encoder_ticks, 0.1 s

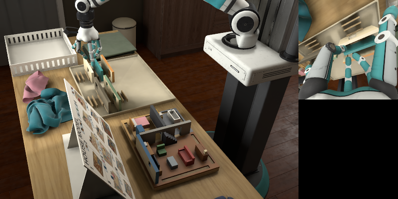R joints 32 54 65 1 61 136, 641 -351 144, 0 3 -100, -98 -20 0, 24, tips 0 -20 146, 107 -35 134, 12 16 146, -12 16 146, -112 -36 129. Torso joints 683. Base. Camera 920 954 867, -34 -73 -60, -92 40 3
2407,2668,2789,2063,2744,3598,24,0,-20,146,107,-35,134,12,16,146,-12,16,146,-112,-36,129,683,0,0,2048

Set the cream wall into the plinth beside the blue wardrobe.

2427,2726,2726,2052,2742,3680,24,0,-20,146,110,-36,132,12,17,146,-12,17,146,-113,-36,130,683,0,0,2048
